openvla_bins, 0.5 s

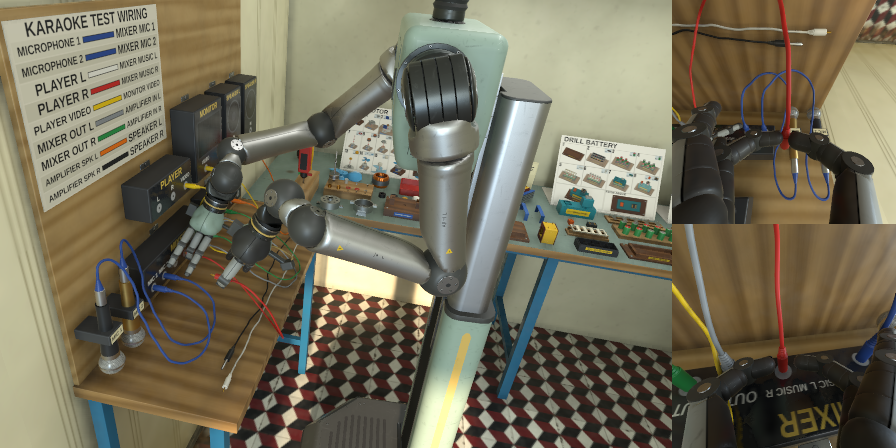R -370 80 1240, -45 83 34, -8 34 -94, 19, tips 0 -18 128, 23 100 131, 0 18 131, -23 102 130. L -230 114 995, -57 69 44, -19 41 -89, 5, tips 0 14 130, 23 -77 145, 0 -9 132, -23 -77 145. Base. Camera 821, 9 -87 -48

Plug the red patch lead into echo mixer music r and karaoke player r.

134 134 127 128 128 128 41 128 127 129 128 129 127 128 127 128 128 128 128 128 128 128 128 128 128 0 128 128 128 128 128 128 128 128 128 128 128 128 128 128 128
